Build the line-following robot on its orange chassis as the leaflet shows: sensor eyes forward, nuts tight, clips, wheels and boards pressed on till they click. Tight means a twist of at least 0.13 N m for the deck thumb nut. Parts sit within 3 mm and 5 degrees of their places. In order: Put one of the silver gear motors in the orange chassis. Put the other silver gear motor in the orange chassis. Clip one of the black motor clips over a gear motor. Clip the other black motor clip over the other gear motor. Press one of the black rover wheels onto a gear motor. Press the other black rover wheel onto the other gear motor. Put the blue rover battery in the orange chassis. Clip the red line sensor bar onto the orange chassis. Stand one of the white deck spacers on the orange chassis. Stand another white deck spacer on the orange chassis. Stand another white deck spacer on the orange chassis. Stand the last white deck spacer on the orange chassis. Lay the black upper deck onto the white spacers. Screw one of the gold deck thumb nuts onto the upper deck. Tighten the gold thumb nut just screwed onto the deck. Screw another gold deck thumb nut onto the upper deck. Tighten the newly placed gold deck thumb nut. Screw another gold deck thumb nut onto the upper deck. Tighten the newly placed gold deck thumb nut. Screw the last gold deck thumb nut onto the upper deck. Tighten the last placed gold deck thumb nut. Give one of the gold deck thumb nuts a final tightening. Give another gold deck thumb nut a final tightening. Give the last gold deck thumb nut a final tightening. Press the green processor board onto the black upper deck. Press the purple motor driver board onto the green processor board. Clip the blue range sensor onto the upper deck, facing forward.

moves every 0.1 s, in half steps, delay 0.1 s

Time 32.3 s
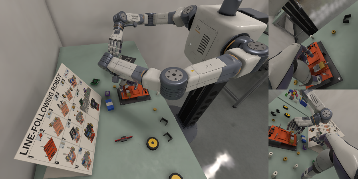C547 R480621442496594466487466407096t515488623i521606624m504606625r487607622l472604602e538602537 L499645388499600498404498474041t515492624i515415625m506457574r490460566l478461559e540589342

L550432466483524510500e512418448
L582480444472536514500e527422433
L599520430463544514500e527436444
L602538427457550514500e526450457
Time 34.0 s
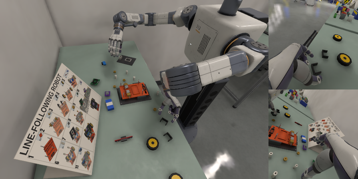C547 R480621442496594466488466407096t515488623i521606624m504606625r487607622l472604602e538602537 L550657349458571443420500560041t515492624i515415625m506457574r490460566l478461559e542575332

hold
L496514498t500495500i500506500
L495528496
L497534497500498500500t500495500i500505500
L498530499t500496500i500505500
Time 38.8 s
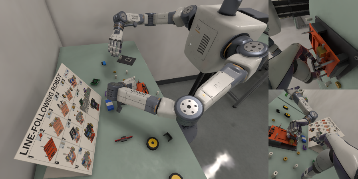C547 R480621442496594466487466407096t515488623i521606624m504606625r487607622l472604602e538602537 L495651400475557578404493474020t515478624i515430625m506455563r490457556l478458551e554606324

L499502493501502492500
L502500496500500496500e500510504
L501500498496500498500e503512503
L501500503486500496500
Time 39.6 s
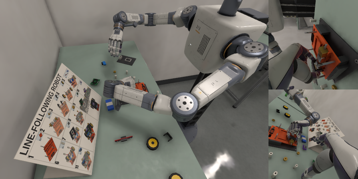C547 R480621442496594466488466407096t515488623i521606624m504606625r487607622l472604602e538603537 L495652399481567572403500475020t515478624i515431625m506455563r490457556l478458551e551606328

hold
hold
hold
L500508500t502482496i502518495m500500501
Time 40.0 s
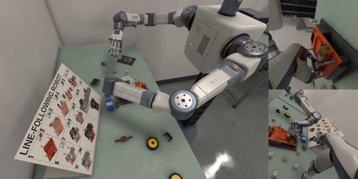C547 R480621442496594466488466407096t515488623i521606624m504606625r487607622l472604602e538603537 L495652400482570569403500475020t515478624i515431625m506455563r490457556l478458551e550605329

L500516500t503469490i504529489r500500501
L500520500t505460484i507538482
L500520500t505460484
L499526502t507460484i508539482r500499499
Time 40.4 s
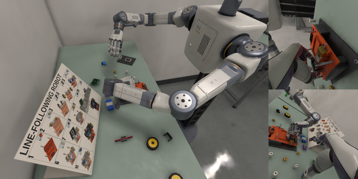C547 R480621442495594466488466407096t515488623i521606624m504606625r487607622l472604602e538603537 L495653400482570569403500475019t513477624i514431625m506455563r490458557l478458551e550605329

L499530502m500500499
L501528503t507460484
hold
L501520503
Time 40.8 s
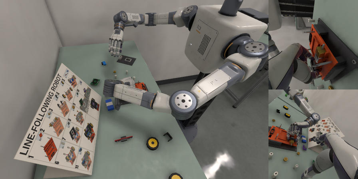C547 R481620442495594466488466407096t515488623i521606624m504606625r487607622l472604602e538603537 L495654399481569570403500474019t512477624i514431625m506455563r490457556l478458551e550606330

L501514503
L500508504
L500504504498500499500
L501504503
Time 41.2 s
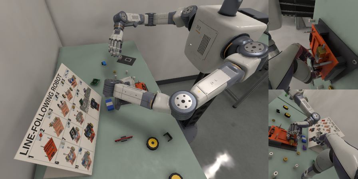C547 R480621442495594466488466407096t515488623i521606624m504606625r487607622l472604602e538603537 L495654400482570569403500474019t512477624i514431625m506455563r490457556l478458551e550606330

hold
hold
L501500503
L499494502e496490498
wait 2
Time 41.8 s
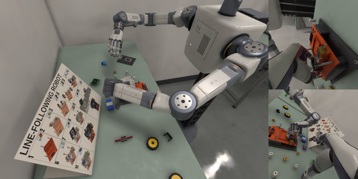C547 R480621442496594466488466407096t515488623i521606624m504606625r487607622l472604602e538603537 L495653400482570569403500474019t514477624i515431625m506455563r490457556l478458551e550605329

L500496500
Lt504460483
hold
hold
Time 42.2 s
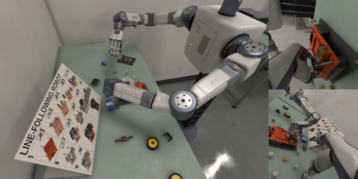C547 R480621442496594466488466407096t515488623i521606624m504606625r487607622l472604602e538603537 L495653400482570569403500474019t514477624i515431625m506455563r490457556l478458551e550605329

L502502501t502478494i504522493
L502504501t500501500i500501500
Lt500502500i500498500
L500502500t500504500i499496500
Lt501509500i500490500m500501503r500501502l500501501
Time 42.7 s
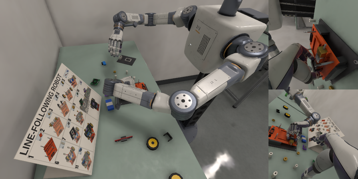C547 R480621442496594466488466407096t515488623i521606624m504606625r487607622l472604602e538603537 L495653400482570569403500474022t513480624i515430625m506455563r490457556l478458551e550605329

L500498500t501514500i500483500m500501507r500500504l500500503
L500474500t501510500i500489500m500502507r500501504l500501504
L505448494499498497500t501504500m500501507r500503504
L527444464496486485500m500500505r500503504l501502505
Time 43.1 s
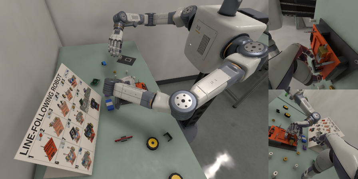C547 R480621442496594466487466407096t515488623i521606624m504606625r487607622l472604602e538603537 L495652400482570569403500474041t514492624i514415625m506457569r490457559l478459554e550605329

L552456433491474472500i501501500r500501505l501502503e547480420
L567480409487460461500l501501503e570484402
L573500405485450454500m500500501r500500502e584490404
L572512407484444451500r500500501l500500501e593492410
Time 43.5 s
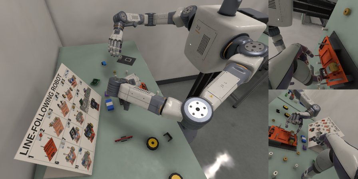C547 R480621442496594466487466407096t515488623i521606624m504606625r487607622l472604602e538603537 L503643388483577561410514458041t515492624i515415625m506457573r490460565l478461558e559600314

L565510417483444455500e594484422
L563510423481440459500e595478429
L560510424480438462500e601472436
L560510424479436464500e604468443
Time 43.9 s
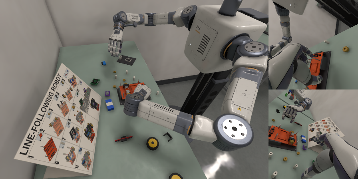C547 R480621442496594466487466407096t515488623i521606624m504606625r487607622l472604602e538603537 L518645369488589544444530423040t515492624i515415625m506457574r490460566l478461559e579597297

L560510424479436469500e607462451
L561510422477434472500e613458458
L562510420476432476500e618456467
L567512414477432479500e624454477
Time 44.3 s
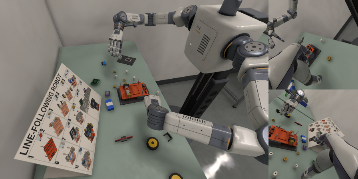C547 R480621442496594466487466407096t515488623i521606624m504606625r487607622l472604602e538602537 L531648353493597525491524403040t515492624i515415625m506457574r490460566l478461559e601590286

L571514409475434482500
L569516415477442488500
L560520424482454492500
L541528446489472495500
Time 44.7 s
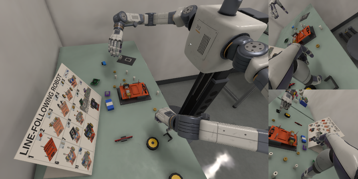C547 R480621442496594466488466407096t515488623i521606624m504606625r487607622l472604602e538602537 L545651334498600506539506408040t515492624i515415625m506457574r490460566l478461559e626581284

L525534469495486498500
L508524488496494498500
L502512495498498499500
hold
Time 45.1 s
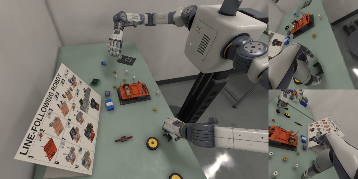C547 R480621442496594466487466407096t515488623i521606624m504606625r487607622l472604602e538602537 L551657326500600500552500414040t515492624i515415625m506457574r490460566l478461559e634578284

hold
hold
L498514499t500495500i500505500
L498528499
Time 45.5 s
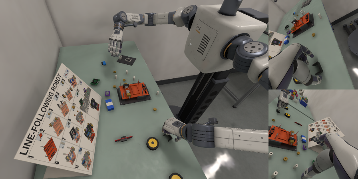C547 R480621442496594466488466407096t515488623i521606624m504606625r487607622l472604602e538602537 L551657326500600500552500415040t515492624i515415625m506457574r490460566l478461559e634578284

L501536498t500495500i500505500
L501532498t500496500i500505500
Lt500497500i500505500
L500506500t500497500i500505500
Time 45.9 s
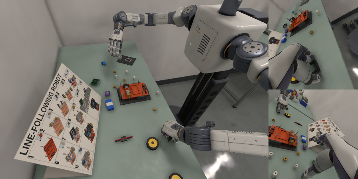C547 R480621442496594466488466407096t515488623i521606624m504606625r487607622l472604602e538602537 L551663325500600500552500414032t515486624i515422625m506457574r490460566l478461559e632580284

Lt500496500i500505500
Lt500496500i500504500
Lt500496500i500504500
Lt500496500i500504500
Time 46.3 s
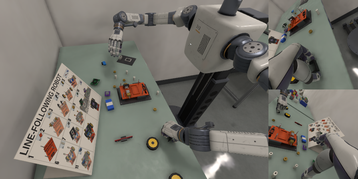C547 R480621442496594466488466407096t515488623i521606624m504606625r487607622l472604602e538602537 L551664325500600500552500414025t515482624i515428625m506457574r490460566l478461559e632580284

Lt500496500i500504500
Lt500499500i500502500
Lt500493499i500507499m500500499r500500499l501500499
Lt501488498i501512497m500500497r500500497l501499497
Lt501486497i502514496
L497488503500502500500t501485497i502515496m500500497r500500497
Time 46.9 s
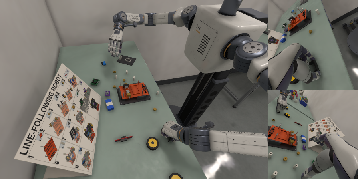C547 R480621442496594466488466407096t515488623i521606624m504606625r487607622l472604602e538602537 L551664325500600500552500414020t515479624i515431625m506457572r490460564l479460557e632580284

L488466508500504500500t501484497m500500497r500500497l501500498
L463458525500514500500m500500497l500500498
L425474550500528500500m500500497r500500497l500500498
L393492568500546500500m500500497r500499497l500500498e354542503
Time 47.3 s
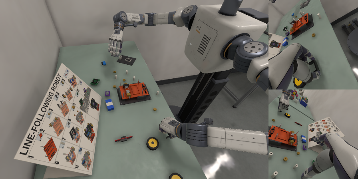C547 R480621442495594466488466407096t515488623i521606624m504606625r487607622l472604602e538602537 L546658329500600500546500411020t515479624i515431625m506457568r490460561l479460555e629580284

L379502575499558497500
L375504578498564499500m500500497r500499498l500499498
L378506582500564500500
L387506577500558500500
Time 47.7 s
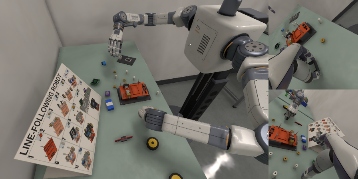C547 R480621442496594466487466407096t515488623i521606624m504606625r487607622l472604602e538603537 L522658344501600500506500400020t515479624i515431625m506457565r490459558l478460552e597589287

L397508570500548500500m500499498r500499499l500499499
L419516554500532500500e396514576
L448524534500518500500
L475524517499508502500m500499500r499499499
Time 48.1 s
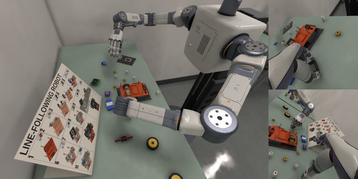C547 R480621442496594466487466407096t515488623i521606624m504606625r487607622l472604602e538602537 L502661357501600500476500403020t515479624i515431625m506456563r490458557l478458551e567595304

hold
hold
hold
L498500499
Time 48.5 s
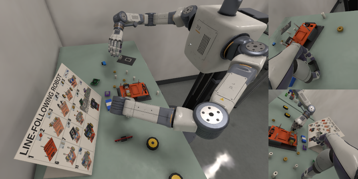C547 R480621442496594466488466407096t515488623i521606624m504606625r487607622l472604602e538603537 L500663358501600500474500404021t515479624i515431625m506455563r490458556l478458551e563596308

hold
hold
L500502500
L500506500
hold
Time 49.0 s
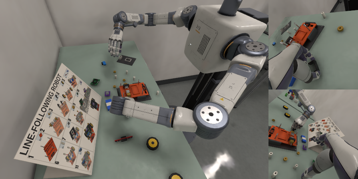C547 R480621442496594466488466407096t515488623i521606624m504606625r487607622l472604602e538603537 L500663358500600500474500403021t515479624i515431625m506455563r489458556l478458551e563596308

hold
hold
Lt501488498i501511498
Lt500496499i500504499
Lt500501500i500499500
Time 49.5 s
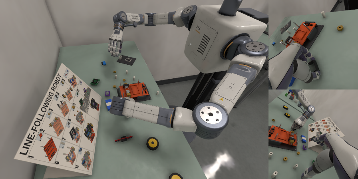C547 R480621442496594466488466407096t515488623i521606624m504606625r487607622l472604602e538603537 L500664358500600500474500403021t515479624i515431625m506455563r489458556l478458551e563597308

Lt500504500i500497500
L500498500t500505500i500495500
Lt500514500i500485500m500501505r500500503l501502502
Lt500510500i500488500m500501506r500501504l500501503
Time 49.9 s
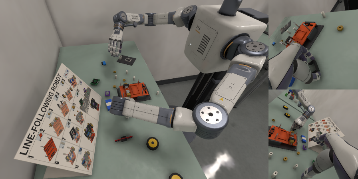C547 R480621442496594466488466407096t515488623i521606624m504606625r487607622l472604602e538603537 L500664358500600500474500403028t515483624i515426625m506455563r489458556l478458551e563597308

Lt500506500m500500506r500502507l501502506
Lm500500506r500500504
Lm500501505r500499503l500500503
Lm500501504r500500502l500500502
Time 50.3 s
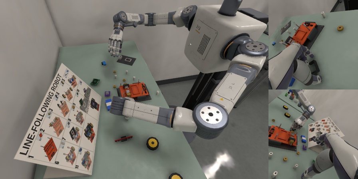C547 R480621442496594466488466407096t515488623i521606624m504606625r487607622l472604602e538603537 L500664358500600500474500403041t515492624i515416625m506456571r490459563l479461557e563597308

Lr500500502
hold
Lr500501501l501500501
hold
Lr500501501
L500498500500498500500
L500488500501484503500
L503476499503466508500
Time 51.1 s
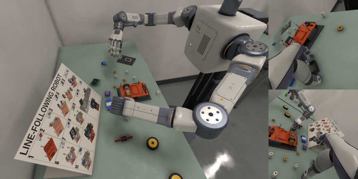C547 R480621442496594466488466407096t515488623i521606624m504606625r487607622l472604602e538603537 L500663358500600500474500403040t515492624i515416625m506457574r490460566l479461559e563597308

L503478497507446514500
L505486498511430520500e580490439
L505492498515422520500e584488443
L503492497516422518500
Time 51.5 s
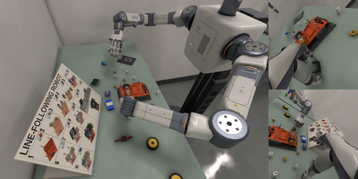C547 R480621442496594466488466407096t515488623i521606624m504606625r487607622l472604602e538603537 L500660358491600502509503400040t515492624i515416625m506457574r490460566l479461559e575595299

L503496499517432516500
L504496502518444514500
L504498502517450512500
L504498502517452510500
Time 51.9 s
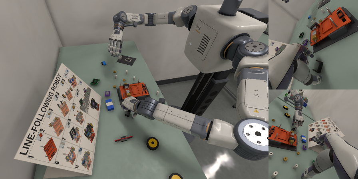C547 R480621442496594466488466407096t515488623i521606624m504606625r487607622l472604602e538602537 L500658358478597506554517417040t515492624i515416625m506457574r490460566l479461559e588593291

L504498502517454510500e545546496
L503496499517454510500
L501498498522448510500
L501496498527442512500
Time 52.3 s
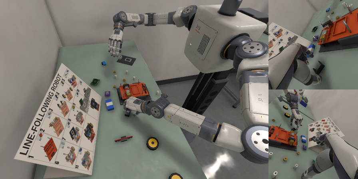C547 R480621442496594466487466407096t515488623i521606624m504606625r487607622l472604602e538602537 L501658359469595509576530442040t515492624i515416625m506457574r490460566l479461559e597600290

L501498498532436512500
L501496498536430512500
L501496498539428511500
L503496497543428511500
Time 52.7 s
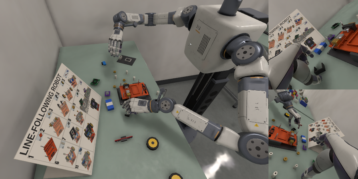C547 R480621442496594466488466407096t515488623i521606624m504606625r487607622l472604602e538602537 L501657358457589513589544488040t515492624i515416625m506457574r490460566l479461559e608621297

L503498497545430511500e533602589
L501498498548432510500
L502498501551434508500
L502498501554436507500e508570609
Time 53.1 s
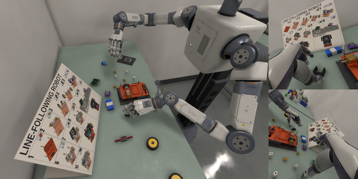C547 R480621442496594466487466407096t515488623i521606624m504606625r487607622l472604602e538603537 L501655358443581517577545545040t515492624i515416625m506457574r490460566l479461559e616641314

L502498501557438506500
L502498501557442506500
L501504503555448505500
L501516503542462503500e495526575
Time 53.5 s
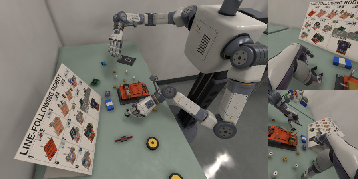C547 R480621442496594466488466407096t515488623i521606624m504606625r487607622l472604602e538602537 L501654357431570520545520587040t515492624i515416625m506457574r490460566l479461559e617654336

L499524502530476502500e499514546
L500518500515488500500e500506520
hold
L499500502
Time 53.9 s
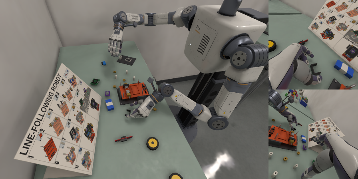C547 R480621442496594466487466407096t515488623i521606624m504606625r487607622l472604602e538603537 L501657357426564521527500596040t515492624i515416625m506457574r490460566l479461559e617658347

hold
hold
hold
L497514503t500496500i500505500
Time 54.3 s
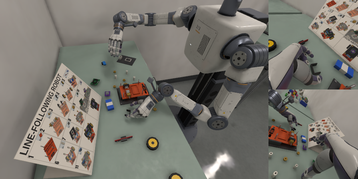C547 R480621442496594466488466407096t515488623i521606624m504606625r487607622l472604602e538603537 L501657358426564521527500596040t515492624i515416625m506457574r490460566l479461559e617658347

L494528504
L497534503t500496500i500505500
L499530502t500496500i500505500
L500518500i500505500
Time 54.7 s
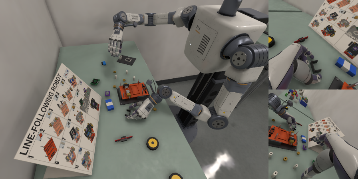C547 R480621442496594466488466407096t515488623i521606624m504606625r487607622l472604602e538603537 L500663358426564521527500596034t515488625i515421625m506457574r490460566l479461559e618658348

Lt500497500i500505500
Lt500496500i500505500
L500502500t500496500i500505500
Lt500496500i500505500
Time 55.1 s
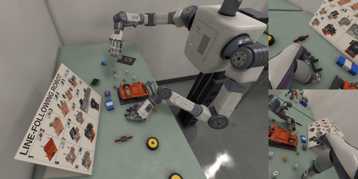C547 R480621442496594466488466407096t515488623i521606624m504606625r487607622l472604602e538603537 L500664358426564521527500596026t515483625i515427625m506457574r490460566l479461559e619658349

Lt500495500i500505500
Lt500495500i500505500
Lt500498499i500503499
Lt501493499i501508498m500500499r500500499l500500499
Lt501487498i502513497m500500497r500500497l500500497
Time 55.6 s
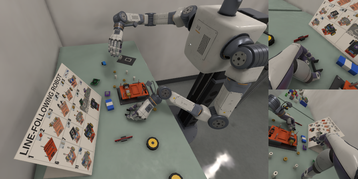C547 R480621442496594466488466407096t515488623i521606624m504606625r487607622l472604602e538603537 L500664358426564521527500596022t515481624i515431625m506457574r490460566l479461559e619658349

Lt501490498i501509498
L499486502496500498500t501489498i501510498m500500497r500500497
L499460508489502495500t501490498i501509498m500500497r500500497l501499498e476498496
L495440522473508486500t500493499i501507499m500500497l501499498e448496494
